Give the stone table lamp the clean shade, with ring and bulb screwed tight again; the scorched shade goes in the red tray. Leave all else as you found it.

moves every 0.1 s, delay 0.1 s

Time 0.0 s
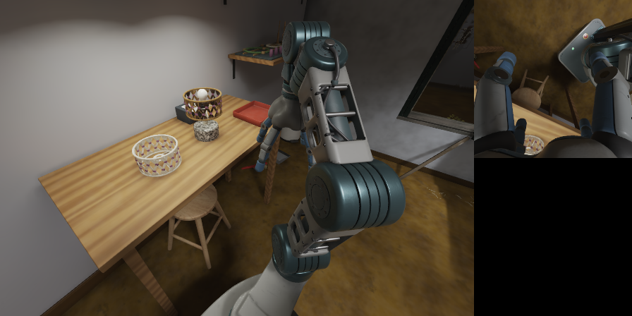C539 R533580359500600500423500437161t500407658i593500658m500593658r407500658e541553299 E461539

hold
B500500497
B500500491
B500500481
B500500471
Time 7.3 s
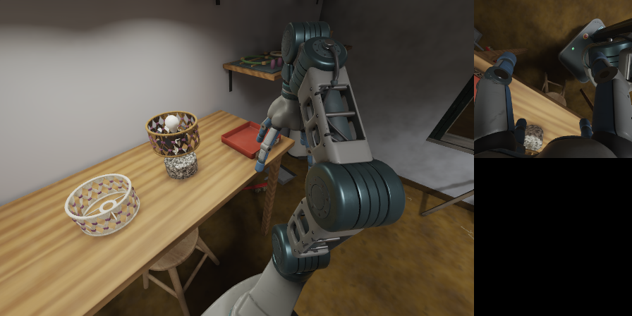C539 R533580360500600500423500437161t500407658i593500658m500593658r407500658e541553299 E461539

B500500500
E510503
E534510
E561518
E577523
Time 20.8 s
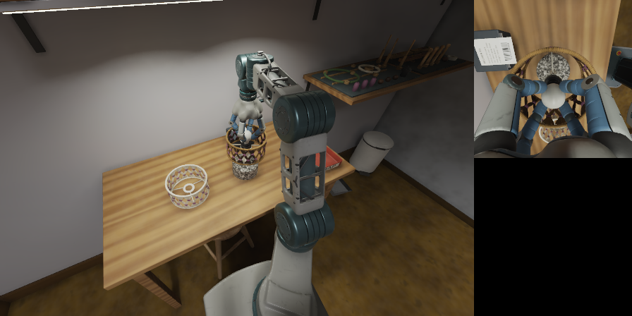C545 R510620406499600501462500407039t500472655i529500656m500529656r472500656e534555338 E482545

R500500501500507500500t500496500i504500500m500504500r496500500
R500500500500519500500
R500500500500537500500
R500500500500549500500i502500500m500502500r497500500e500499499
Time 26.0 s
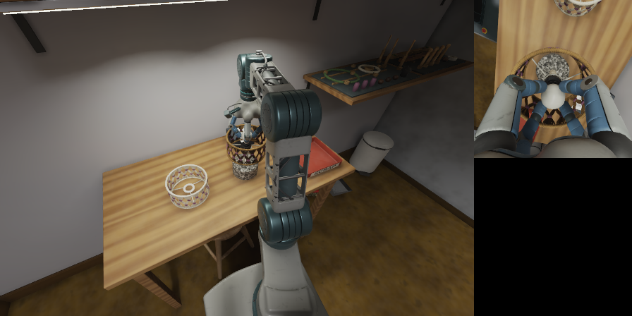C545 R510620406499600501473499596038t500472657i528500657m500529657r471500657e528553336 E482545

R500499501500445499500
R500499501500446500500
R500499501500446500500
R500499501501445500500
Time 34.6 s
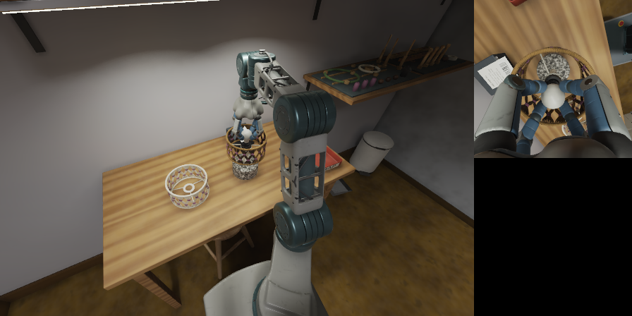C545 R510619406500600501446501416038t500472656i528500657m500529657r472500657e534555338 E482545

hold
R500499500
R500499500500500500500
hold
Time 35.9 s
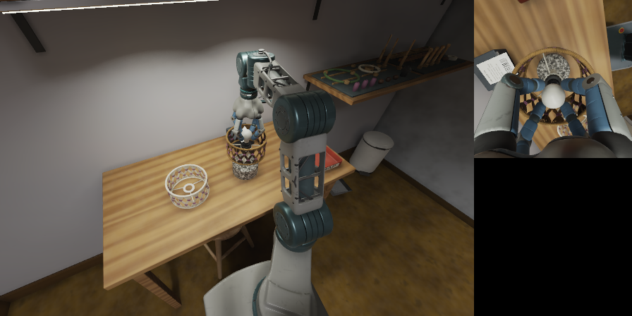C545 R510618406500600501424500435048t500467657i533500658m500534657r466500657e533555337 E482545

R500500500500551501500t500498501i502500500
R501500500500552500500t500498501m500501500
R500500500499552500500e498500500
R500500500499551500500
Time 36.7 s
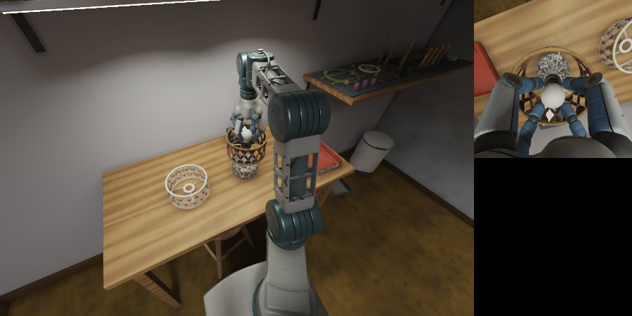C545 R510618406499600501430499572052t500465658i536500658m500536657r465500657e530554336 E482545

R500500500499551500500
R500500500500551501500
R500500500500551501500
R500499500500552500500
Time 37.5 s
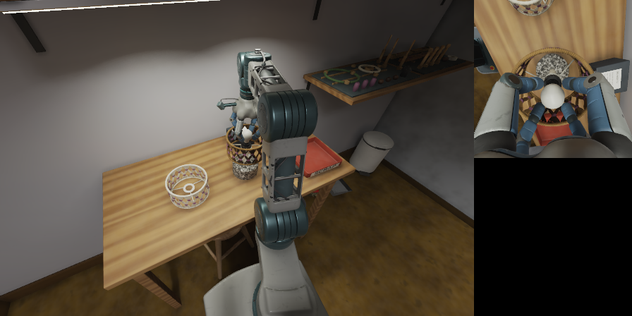C545 R510619406500600501568500574052t500465658i536500658m500536657r465500657e523553335 E482545

R500500499500531501500
hold
R500500500
hold
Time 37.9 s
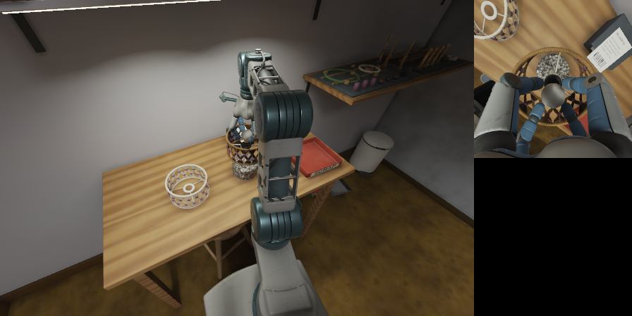C545 R510619406499600501590500544052t500465658i536500658m500536657r465500657e523553334 E482545

hold
Rt500505500i495500500m500495500r504500500
R500500500500499500500
R500500500500498500500t500505500i495500500m500495500r504500500
R500500500500498500500t500505500i495500500m500495500r504500500
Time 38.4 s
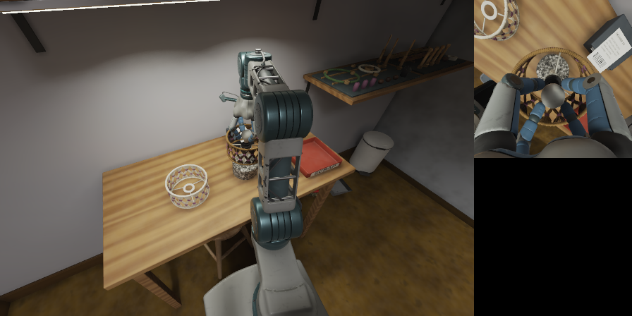C545 R510619406499600501589500545044t500469658i532500658m500532657r468500657e523553334 E482545

R500500500500498500500i496500500m500496500r504500500
R500500500500494500500t500501500i499500500m500499500r501500500
R500500500500477499500t500508496i488500495m500488495r510500496
R500500500500459499500t500515493i479500490m500478490r520500491
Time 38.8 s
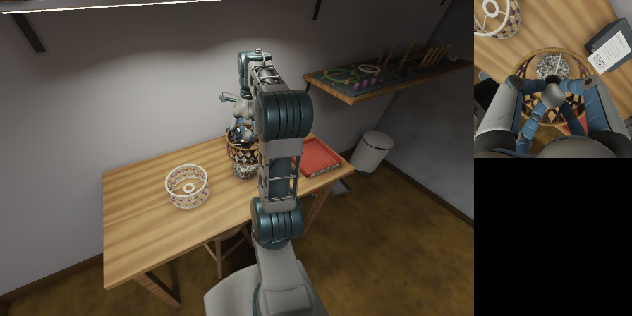C545 R510618406499600501585500553041t500470658i530500658m500530658r470500658e523553334 E482545

R500500500500450500500t500515493i478500489m500477489r521500490
R500499500500448500500i480500490m500479490r519500491
R500499500500447500500i479500490m500478490r520500491
R500499500500447500500t500515494i478500490m500477490r521500491
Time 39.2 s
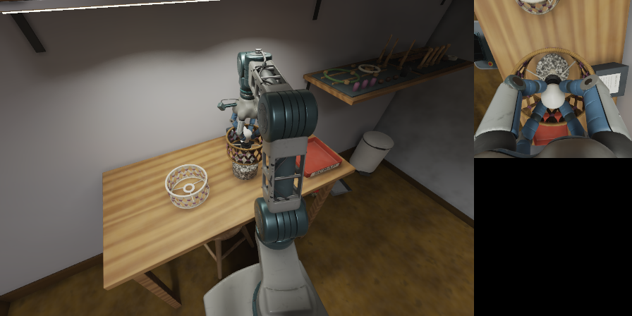C545 R510619406499600501529500596038t500472657i528500657m500529657r471500656e526553335 E482545

R500499500500448500500m500477489r521500490
R500499500501448500500
R500499501501448500500
R500499501500448499500
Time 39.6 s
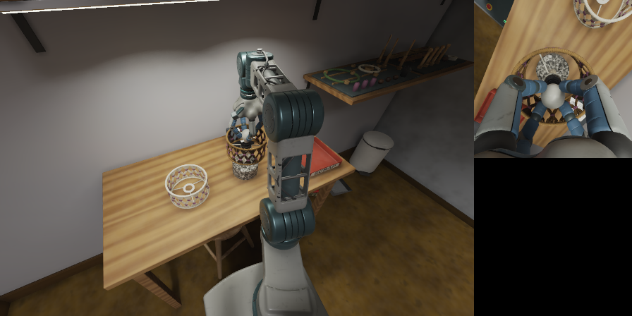C545 R510618406499600501454499589038t500472657i528500657m500529657r471500656e529554336 E482545

R500499501500448499500
R500499501501448500500
R500499500501447500500
R500499500501447500500e509502502
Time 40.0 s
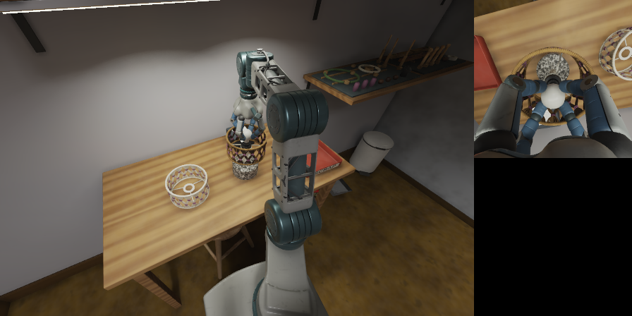C545 R510618406499600501405499533038t500472657i528500657m500529657r471500656e531554336 E482545

R500499501500448500500
R500499501500448500500
R499499500501448500500
R500499500501448500500
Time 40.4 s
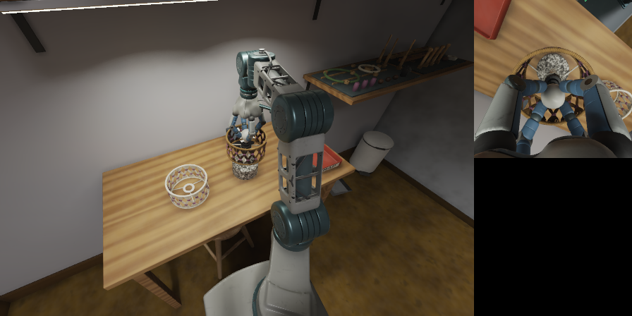C545 R510618406499600500414500449038t500472657i528500657m500529657r471500656e534555338 E482545

R500499500501448500500
R500499500501450500500
R500499500500465500500
R500498500500481500500
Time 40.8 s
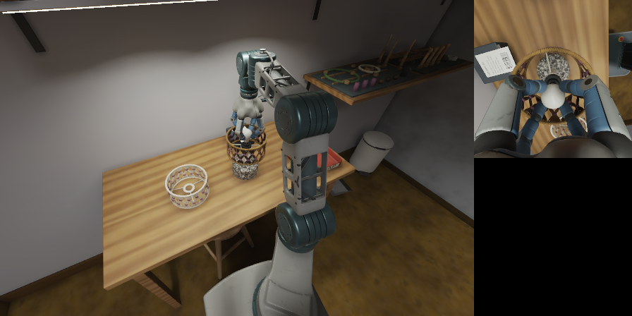C545 R510618406499600501460500408038t500472657i528500657m500529657r471500656e535556338 E482545

R500498500500492500500
R500498500500497500500
R499499500500499500500
hold
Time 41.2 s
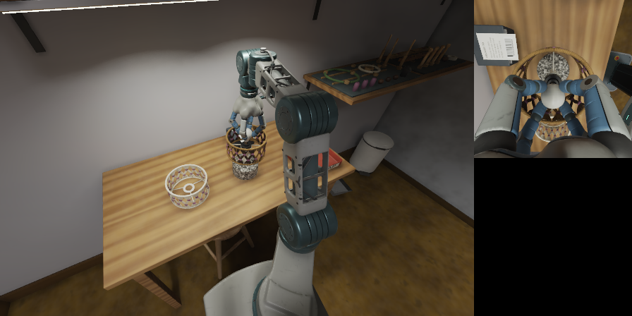C545 R510617406499600500471500404038t500472657i528500657m500529657r471500656e536556338 E482545

hold
R500492499
R499483497500502500500
R497472489501513500500
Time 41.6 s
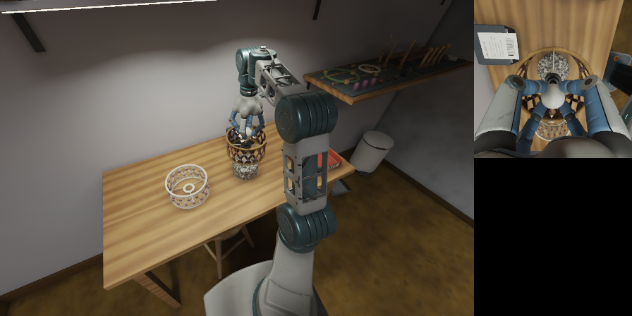C545 R510614406500600501470500404038t500472657i528500657m500529657r471500656e535556338 E482545

R493467478500526500500e500494484
R487476462500538500500e503490472
R483491449499547500500e506488461
R480502443499552501500e505489455
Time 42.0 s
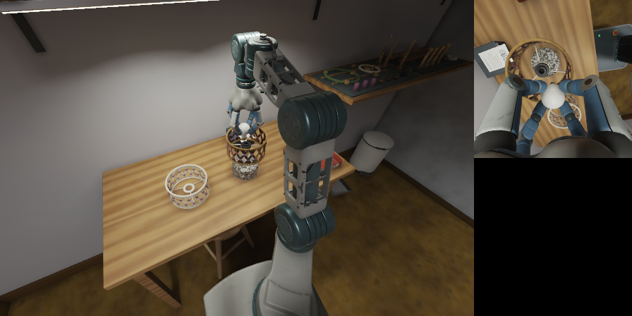C545 R505605391499600501427500431038t500472657i528500657m500529657r471500656e537552326 E482545

R481508445499553500500e508494460
R485511456499547500500e512498472
R489513466499539500500e511499481
R490513471499534500500
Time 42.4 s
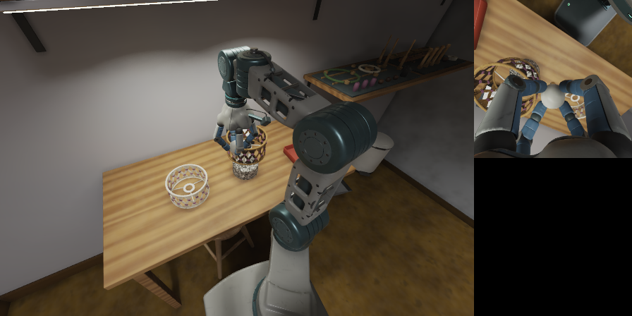C545 R499609372499600502400500493038t500472657i528500657m500529657r471500656e541550313 E482545

R489523472499538500500
R490537473499548501500
R492549478499554501500
R494556485499555501500
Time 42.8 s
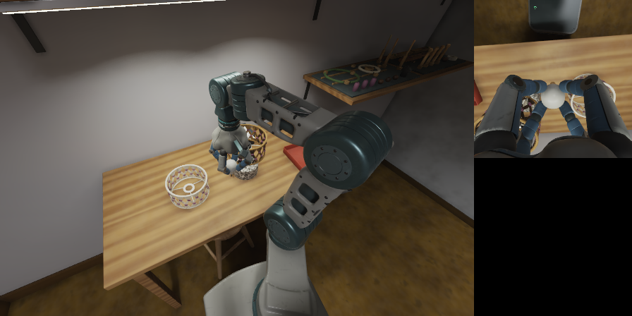C545 R494627360500600501423499563038t500472657i528500657m500529657r471500656e543551307 E482545

R497559492499552501500
R499559497500548501500
R500552499500536501500e487498515
R501542500500521501500
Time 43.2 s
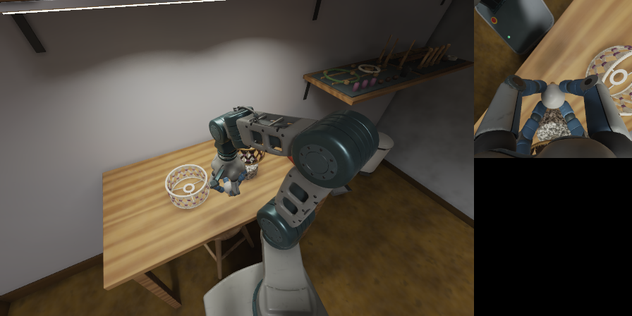C545 R494648359500600501469499595038t500472657i528500657m500529657r471500656e537550310 E482545

R502530501500509501500
R500520501
R500512500500501500500
hold
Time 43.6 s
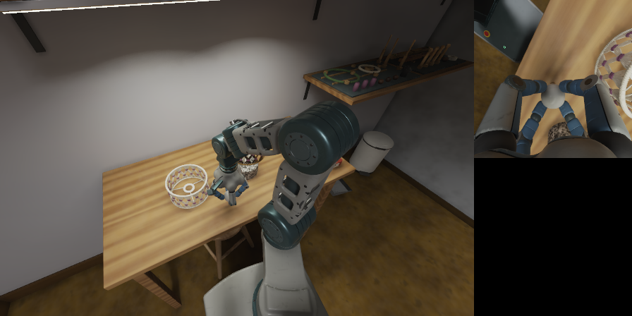C545 R494658359500600500478500597038t500472657i528500657m500529657r471500656e533550315 E482545

hold
hold
R500500501e503500503
R500501501e503500505
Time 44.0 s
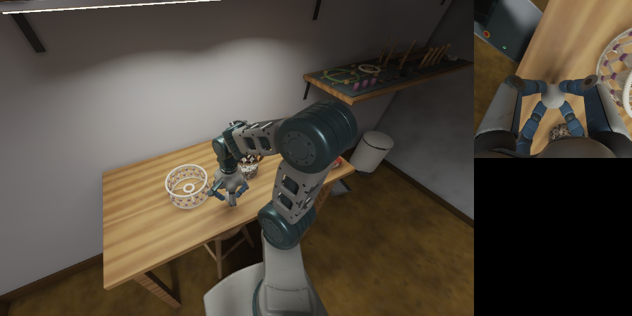C545 R494658359500600500478499597038t500472657i528500657m500529657r471500656e534550315 E482545

R500502500e502500504
R499502500e501500503
R500502500e501500502
R501502500
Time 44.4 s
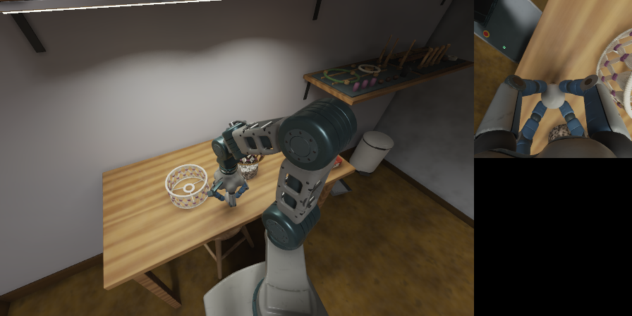C545 R494659359500600500478499597038t500472657i528500657m500529657r471500656e534550317 E482545

R500502500
R499502500
R500502500
R500500500
hold
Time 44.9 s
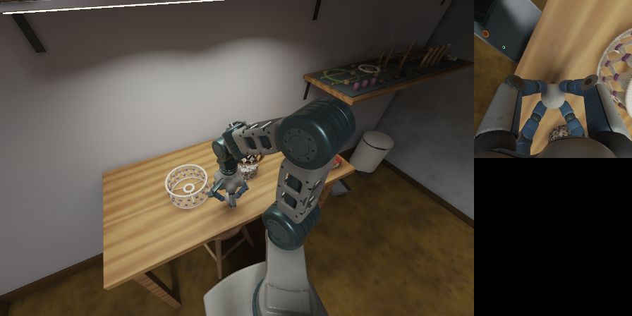C545 R494659359499600500478499597038t500472657i528500657m500529657r471500656e534550317 E482545

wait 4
Rt500509496i486501494m500484493r514501494
Rt500502499i497500499m500496499r503500499
Rt500498500i502500500m500502500r498500500
Rt500497500i504500500m500504500r496500500
Rt500493500i507500500m500507500r493500500
Rt500491500i509500500m500509500r491500500
Rt500493500i507500500m500506500r494500500
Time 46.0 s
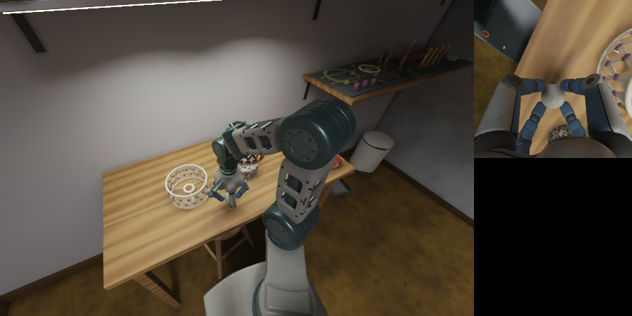C545 R494659359500600500478499597049t500467657i533500657m500534657r466500657e534550317 E482545

Ri504500500r497500500
Ri501500500r499500501
hold
Re504500503
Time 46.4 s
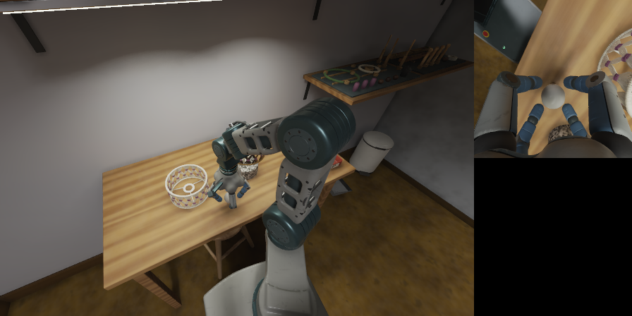C545 R494659359500600500478500597058t500461657i539500657m500538657r461500657e534550317 E482545

hold
R501497500
R500490500
R500481500
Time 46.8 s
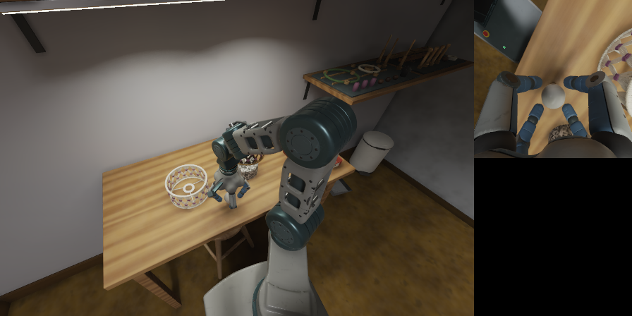C545 R494658359500600500477500597058t500461657i539500657m500538657r461500658e536550317 E482545

R501471500500502500500
R500463500500509500500
R500454502500526500500
R501448504500542500500
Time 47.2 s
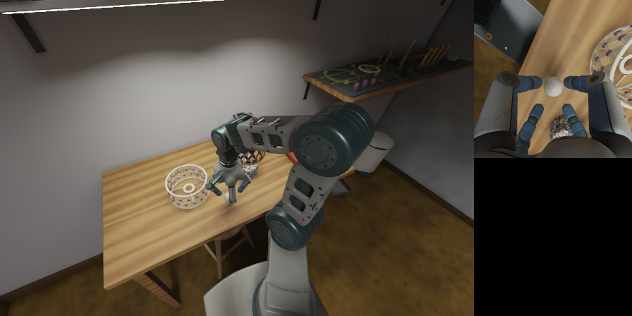C545 R494645359499600501487499599059t500461657i539500657m500538657r461500658e541550311 E482545

R503449508499550500500
R505453513499553500500
R507459519499554500500
R508465525500553500500
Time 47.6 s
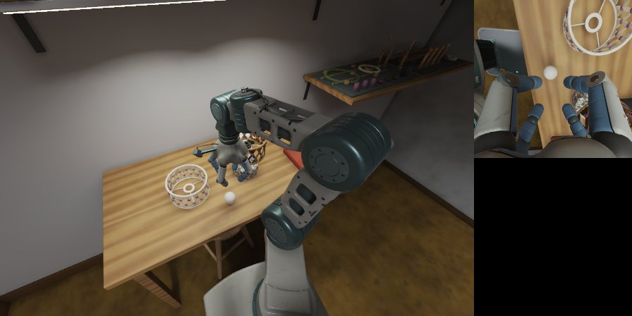C545 R496622364499600501564500577059t500461657i539500657m500538657r461500658e540551307 E482545

R510473532500553500500
R512482537499553500500
R514491541499554500500
R515497543500553500500
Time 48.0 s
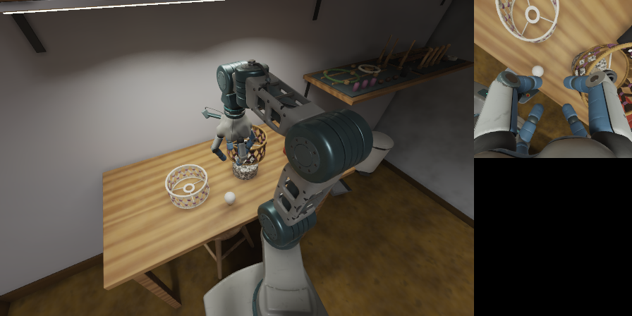C545 R500614377499600500598501520059t500461657i539500657m500538657r461500658e533550314 E482545

R515499545500553500500
R516500545500551500500
R515502543501545500500
R513502538501536499500
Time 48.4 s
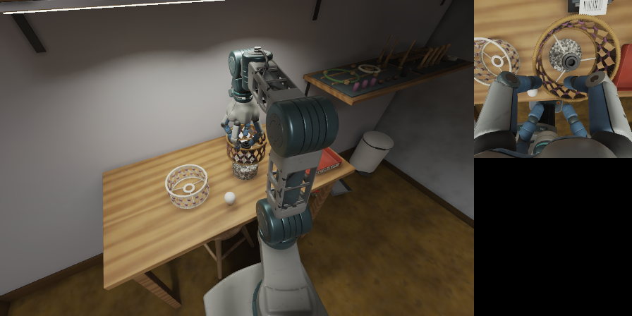C545 R507613395499600500585501447059t500461657i539500657m500538657r461500658e527551328 E482545

R509501528501525500500
R505501518501516500500
R503500509
hold
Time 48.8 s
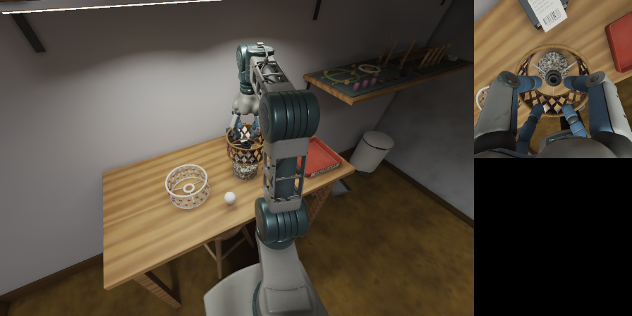C545 R510614406500600501563501422059t500461657i539500657m500538657r461500658e525553335 E482545

R500500500500500500500
hold
hold
R499510500t500501500i499500500m500498500r503500500
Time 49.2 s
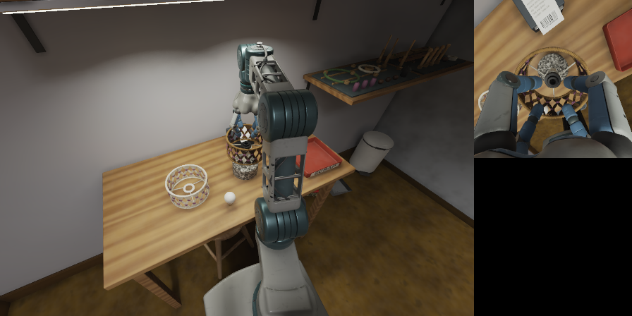C545 R510614406500600501562501422059t500461657i539500657m500538657r461500658e525553335 E482545

R499521500t500504500i496500500m500496500r505500500e503500500
R499529501e504501501
R501531501t500501500i499500500m500500501r501500499
R500526500t500504499i493500498m500492498r508500497
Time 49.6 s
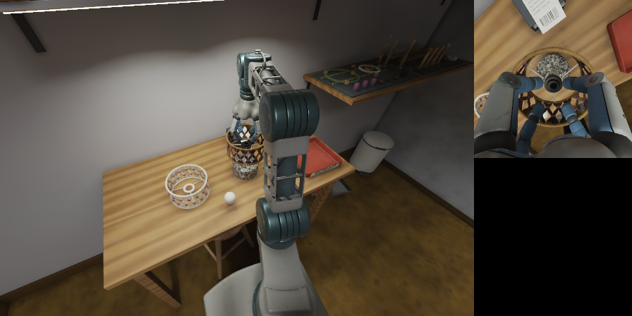C545 R510624406500600500562501422052t500465657i535500657m500535657r465500657e526553336 E482545

R500519500t500499500i500500501m500499500r501500500
R500513500t500504499i493500498m500492497r508500498
R500510500t500508498i487500496m500487496r513500496
Rt500501500i498500500m500498500r501500500
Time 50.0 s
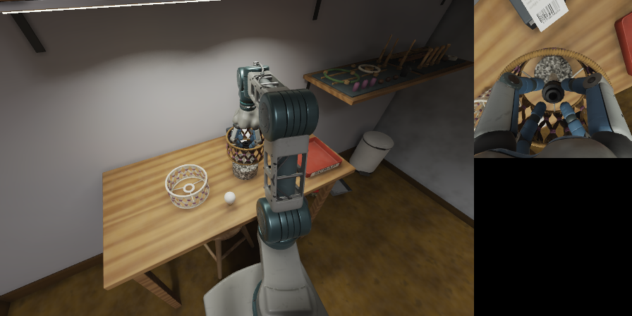C545 R510631406500600500562501422042t500468656i529500656m500529655r472500655e526554336 E482545

R500502500t500498501i505500502m500506502r493500502
Rt500495502i507500503m500508503r491500503
Rm500507502
Ri502500501m500502501r498500501
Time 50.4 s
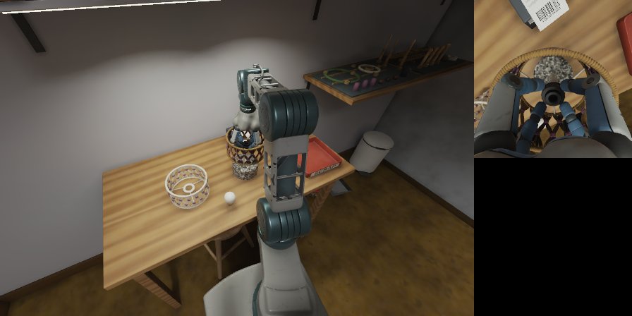C545 R510632406500600501562501422048t500466657i533500658m500534658r466500657e526554336 E482545

hold
Rt500505500i493500499m500494499r506500499
R500499500500499500500
R500499500500498500500t500505500m500494499r506500499
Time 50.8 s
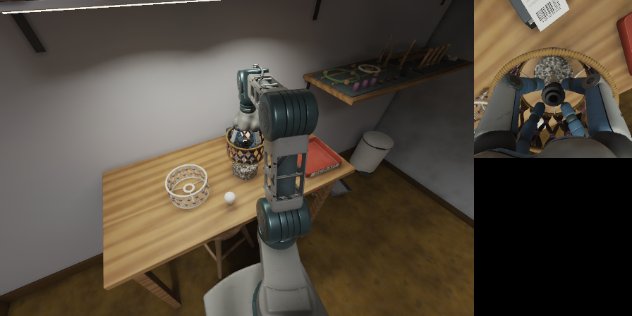C545 R510631406500600501563501422042t500470657i529500658m500531657r469500657e526554336 E482545

R500500500500498500500t500505500i495500500m500495500r505500500
R500500500500498500500i500500499m500500501r504500500
R500500500500498500500t500504499i493500498m500493498r506500498
R500501500500495500500t500511494i480500491m500480491r518500491
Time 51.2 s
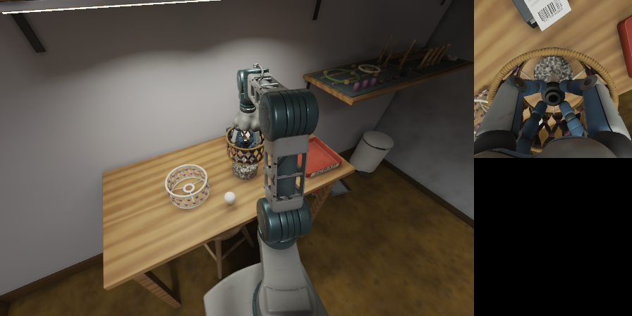C545 R510631406500600501566501425038t500473658i528500657m500530658r472500658e526554336 E482545

R500502500500492500500t500512493i478500490m500478489r520500490
R500502500500488500500t500510495i482500492m500482492r517500492
R500502500500484500500t500510496i482500492m500482492
R500502500500481500500t500514494i476500488m500476488r523500489
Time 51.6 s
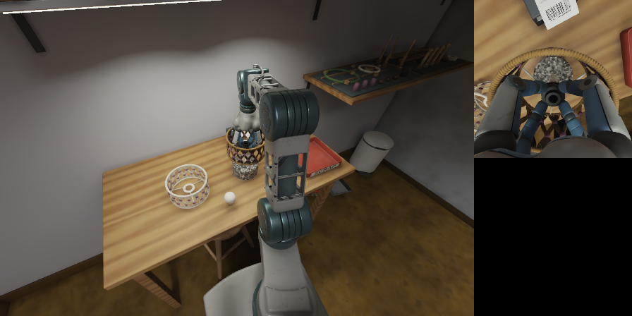C545 R510632406500600501577501436036t500473656i527500657m500528657r472500657e526554337 E482545

R500503500500481500500t500517492i471500485m500472485r528500486
R500503500500473500500t500519491i469500483m500469483r530500484
R500503500500460500500r530500483
R500503500500462500500t500519491i468500482r531500483
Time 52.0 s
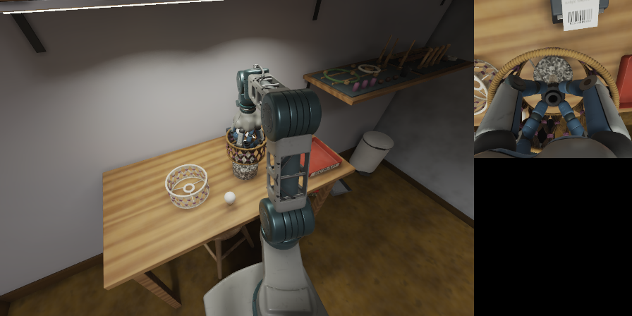C545 R510632406500600501596501472035t500474656i527500657m500528657r473500656e528554337 E482545

R500503500500479500500m500469482
hold
hold
R500502501500477500500
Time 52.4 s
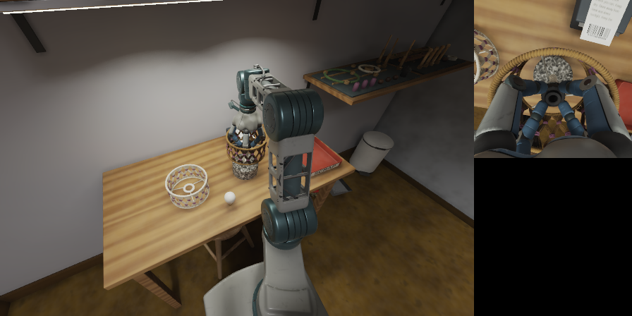C545 R510632406500600501600501491035t500474656i527500657m500528657r473500656e528554337 E482545

R500502500500455500500
R500502500500446500500
R500502500500445499500
R501501500500444499500e509502503
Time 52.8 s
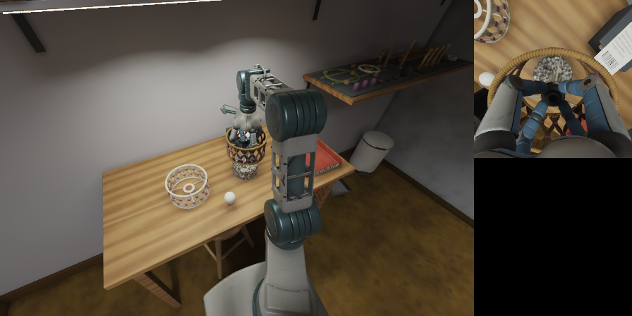C545 R510632406500600501582500558035t500474656i527500657m500528657r473500656e530554337 E482545

R501501500500444500500
R501501500500444500500
R501500500500445500500
R501500501500445499500
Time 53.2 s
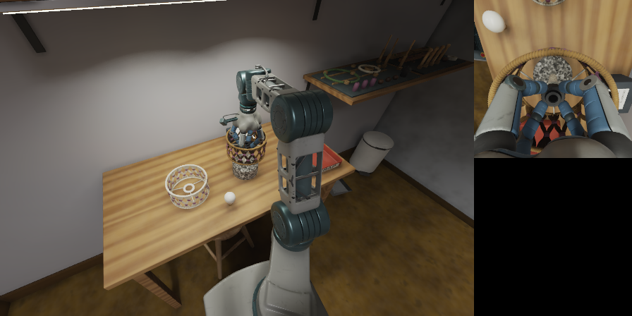C545 R510632406499600501504499600035t500474656i527500657m500528657r473500656e534555338 E482545

R501500501500445499500
R501500501500445500500
R501499501500445500500
R501499501500445500500
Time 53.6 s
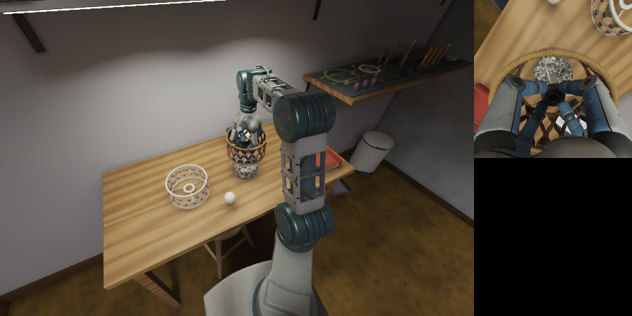C545 R510631406499600500438499579035t500474656i527500657m500528657r473500656e535556339 E482545

R501499501501445500500
R501499501501445500500
R501499501501445499500
R501499501500445499500
